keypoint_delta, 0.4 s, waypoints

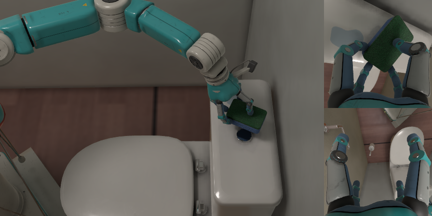R -451 866 287, 0 100 0, 78 0 62, 126, tips 0 -73 123, 72 0 123, 0 72 123, -72 0 123. L 124 1056 631, 36 92 -19, 82 -40 -41, 56, tips 0 45 123, 35 0 124, 0 -25 123, -35 0 124. Camera 1125, -5 85 52, 100 6 0

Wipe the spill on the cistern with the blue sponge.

R500500500500500500500500500 L496525584488501482497500498t500500500i494500499m500500500r507500499
